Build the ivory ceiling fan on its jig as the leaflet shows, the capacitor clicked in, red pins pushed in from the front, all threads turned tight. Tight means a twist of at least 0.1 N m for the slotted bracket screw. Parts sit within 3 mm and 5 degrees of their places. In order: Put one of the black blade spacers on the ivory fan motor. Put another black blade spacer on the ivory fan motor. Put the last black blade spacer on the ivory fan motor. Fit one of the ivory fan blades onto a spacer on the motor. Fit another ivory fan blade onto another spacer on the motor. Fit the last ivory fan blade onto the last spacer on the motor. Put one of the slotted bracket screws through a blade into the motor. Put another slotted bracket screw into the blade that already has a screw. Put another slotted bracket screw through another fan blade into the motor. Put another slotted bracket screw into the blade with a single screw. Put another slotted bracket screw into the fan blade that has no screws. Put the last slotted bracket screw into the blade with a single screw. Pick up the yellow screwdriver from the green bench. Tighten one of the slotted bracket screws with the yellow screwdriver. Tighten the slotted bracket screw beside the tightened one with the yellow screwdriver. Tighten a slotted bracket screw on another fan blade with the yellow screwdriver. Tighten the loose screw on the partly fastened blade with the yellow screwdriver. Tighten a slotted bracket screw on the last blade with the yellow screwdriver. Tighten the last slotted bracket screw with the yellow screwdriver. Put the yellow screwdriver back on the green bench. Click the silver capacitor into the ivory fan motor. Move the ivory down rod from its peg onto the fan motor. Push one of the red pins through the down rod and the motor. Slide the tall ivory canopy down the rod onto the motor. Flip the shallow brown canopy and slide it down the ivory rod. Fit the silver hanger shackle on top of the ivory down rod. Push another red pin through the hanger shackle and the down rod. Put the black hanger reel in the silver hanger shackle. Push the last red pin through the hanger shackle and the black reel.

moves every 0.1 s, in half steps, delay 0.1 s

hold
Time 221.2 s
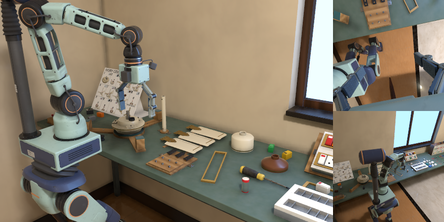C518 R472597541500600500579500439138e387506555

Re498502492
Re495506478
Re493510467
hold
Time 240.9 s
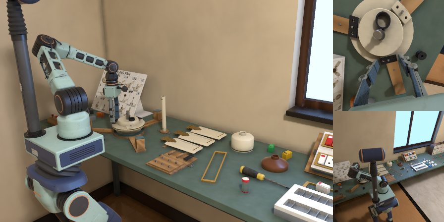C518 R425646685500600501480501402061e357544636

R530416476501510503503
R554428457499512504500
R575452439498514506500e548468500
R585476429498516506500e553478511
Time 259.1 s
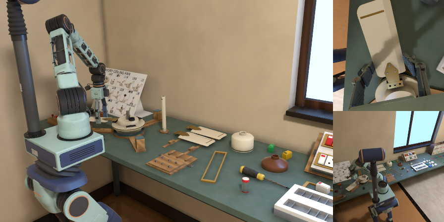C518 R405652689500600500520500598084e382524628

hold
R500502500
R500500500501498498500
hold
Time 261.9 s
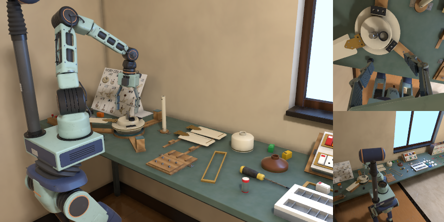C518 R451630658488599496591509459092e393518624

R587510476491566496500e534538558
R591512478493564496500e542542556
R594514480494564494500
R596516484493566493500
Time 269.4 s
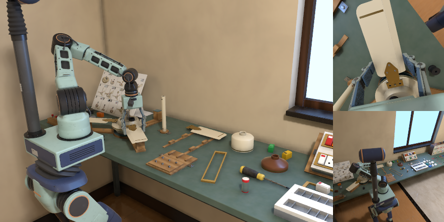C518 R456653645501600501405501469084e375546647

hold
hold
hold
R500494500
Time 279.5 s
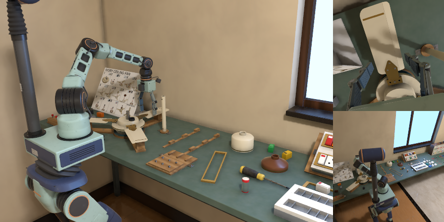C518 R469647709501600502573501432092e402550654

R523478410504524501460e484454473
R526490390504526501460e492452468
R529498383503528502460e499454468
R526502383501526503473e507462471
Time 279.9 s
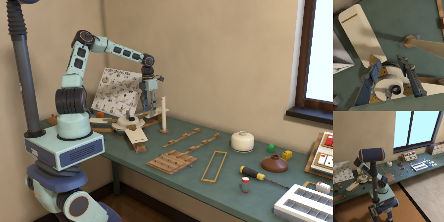C518 R474643688501600506560504420038e400540647

R525502380499526502500e510466473
R524504382499526502500e514472475
R526506383499526502500e521476478
R525508380499526502500e526480481
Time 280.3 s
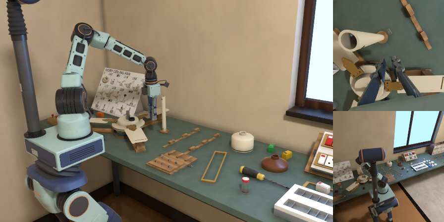C518 R480644662501600507542506410019e404533641

R523510384499524502500e530484484
R522512383497526501500e536488485
R522514383497528501500e540492486
R523514381496528502500e548498488
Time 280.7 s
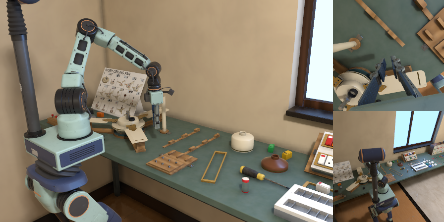C518 R486646636501600507523507403019e412529637

R520516384496528502500e553502489
R518518385496528502500e556506491
R517520382494530501500e560512492
R517522389494532501500e562516493
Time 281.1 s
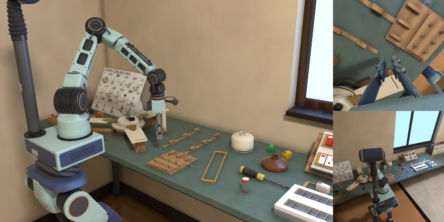C518 R490650610501600505501505400019e425530634

R514524409493530500500
R508526433493526500500
R502530468496516499500
R501528491
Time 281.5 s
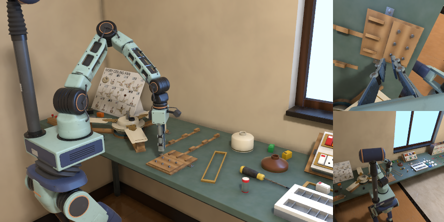C518 R493655592501600501480502402019e436534634

R500516500
hold
hold
hold
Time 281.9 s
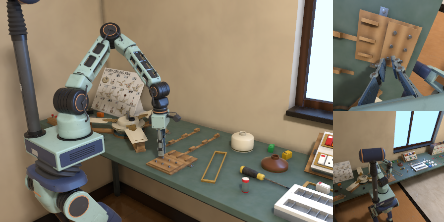C518 R493658592501600501480501402019e437535634

R504510501499500502500
R506520502
R504522501
R500518500
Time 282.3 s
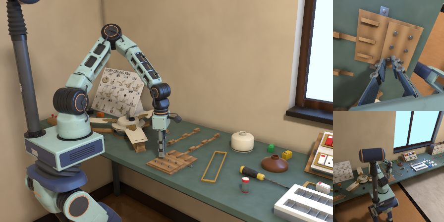C518 R494661592500600500480500402019e440537635

hold
hold
hold
R500500500500498500490
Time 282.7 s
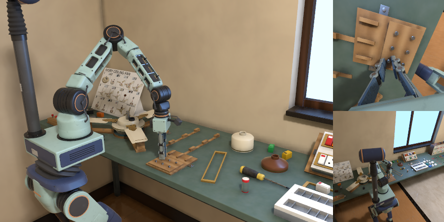C518 R494663592500600500480500402019e440538635

hold
hold
hold
R500494500e494502506
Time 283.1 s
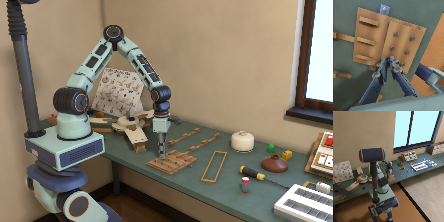C518 R494663592500600500481500402010e440538635

R500480500500500500497
R498472499
R500472500
R500480500
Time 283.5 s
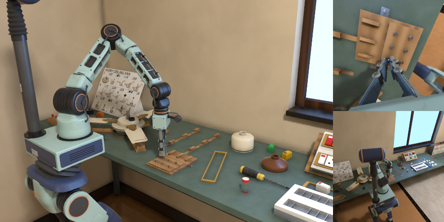C518 R494658592501600500481501402009e437536634

hold
hold
hold
R499494523497492501500
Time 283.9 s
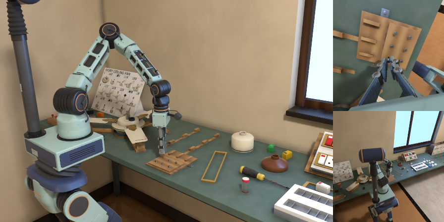C518 R494657592500600500481500402009e436535634

R499486549494484501500
R493480577494476501500e443500529
R486478598497472501500e431498529
R477476612499470502500e425496523
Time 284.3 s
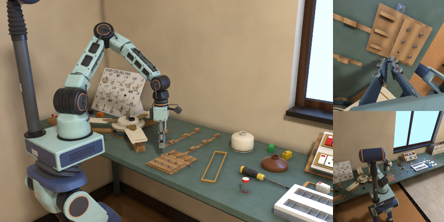C518 R492653608500600497497497400009e424535640

R475476615499468502500e427498517
R471480615499470502500e434498514
R465480616499470502500e439498510
R462482616501468503500e443500506
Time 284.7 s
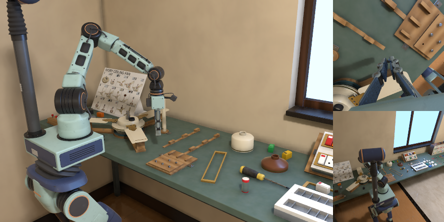C518 R486648630500600495518496402009e412535643

R462484614503470502500e452502504
R458484611503470502500e457502503
R455484614503470502500e460504503
R453486613502470501500e465508503
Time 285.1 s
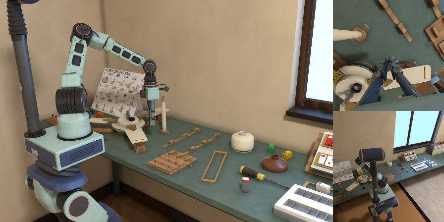C518 R475644659500600496543497410009e398536644

R453488608502468501500e471508505
R452490610504466501500e475508505
R450492606506468502500e478510507
R454496592506468502500e484510506
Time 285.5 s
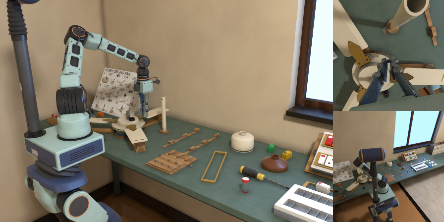C518 R464642682500600498564498423009e392538646

R463504571504470501500e490510505
R480516542504482501500e496510507
R493526514504492501500
R502520501
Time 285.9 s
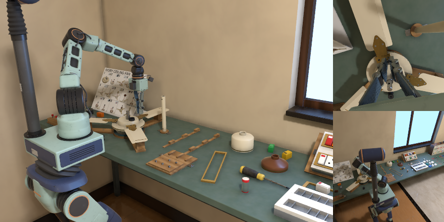C518 R459645693500600500575500434009e391541648

hold
R500500500
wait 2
R498504499
R498508499
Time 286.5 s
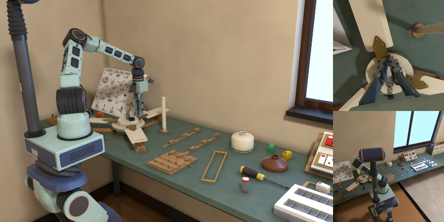C518 R459646693500600501575500434009e391541648

R498512499
R498512499
R500510500
R500500500
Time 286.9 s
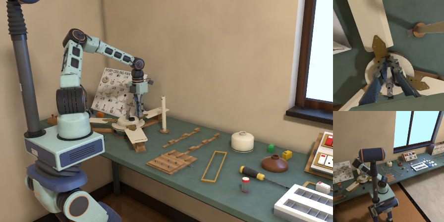C518 R459647692500600501575501434009e391541648

hold
hold
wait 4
R501500503
hold
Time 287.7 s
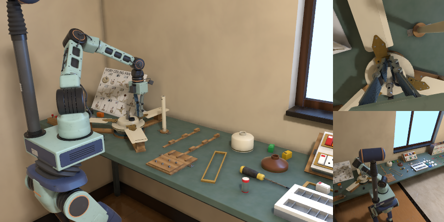C518 R459647692500600501575500434009e391541648

R499500502
R498500499
R497500498
hold
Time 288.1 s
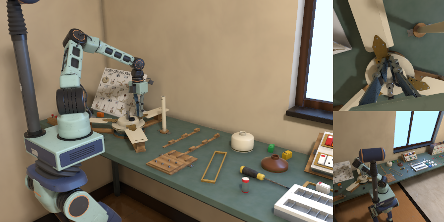C518 R458647693500600501575500434009e391541648

R499500497
R503500499
hold
R502502501
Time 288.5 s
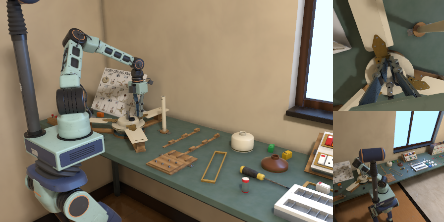C518 R458647692500600501575501434009e391541648

R502502501
hold
R500500500
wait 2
R500504500
R500508500
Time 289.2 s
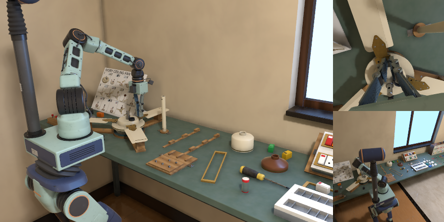C518 R459647692500600501575501434009e392541648

R500500500
hold
hold
hold
hold
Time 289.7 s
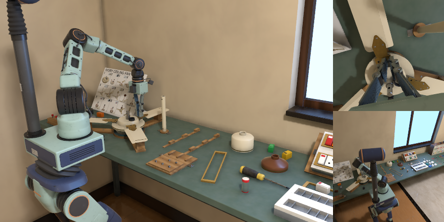C518 R459647692500600501575500434009e392541648

hold
R501500503
hold
R499502502
R497500501
R496500499
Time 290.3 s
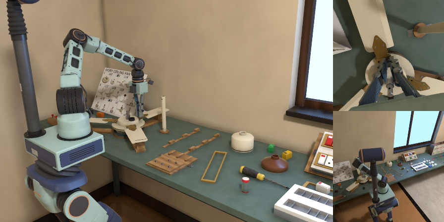C518 R458647693500600501575500434009e392541648

R497500498
R498500496
R501500496
R503500495
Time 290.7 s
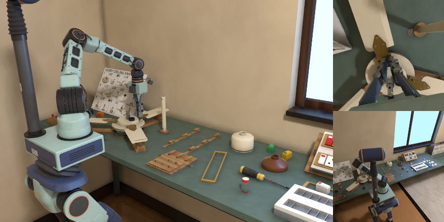C518 R458647692500600501575500434009e391541648

R506502499
R503502502
hold
R499500502
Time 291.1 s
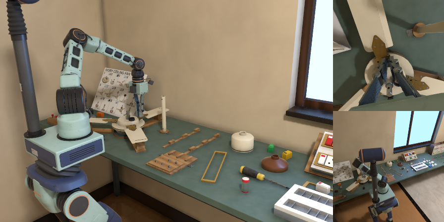C518 R459647692500600501575501434009e392541648

hold
R497500501
hold
hold
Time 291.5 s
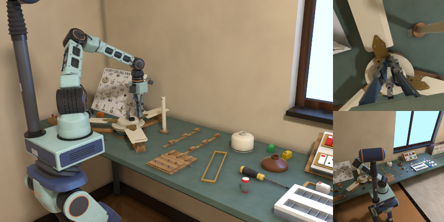C518 R458647692500600501575500434009e392541648

hold
R500504500
R500508500
R500500500
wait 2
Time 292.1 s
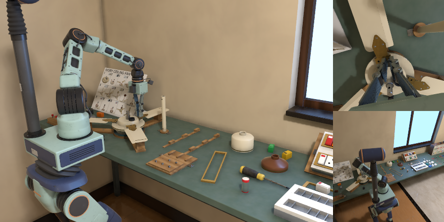C518 R458647692500600501575501434009e392541648

hold
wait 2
R502492501
R500486500
R500488500
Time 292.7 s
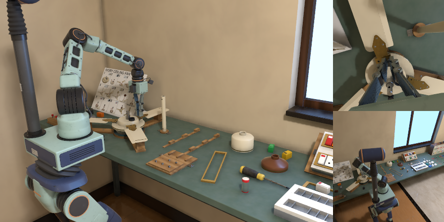C518 R459646692500600501575500434009e392540647

hold
hold
hold
R500502500
R500508500
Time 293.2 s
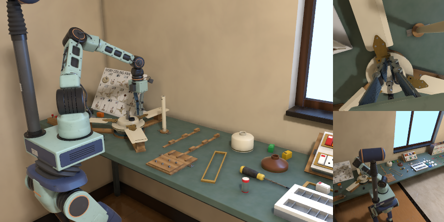C518 R459645692500600501575500434009e392540647

R500512500
R500512500
R500510500
R500510500
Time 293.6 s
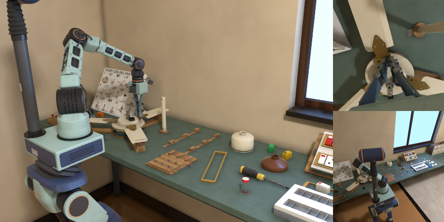C518 R458647692500600501575501434009e392541648

R500500500
hold
hold
hold
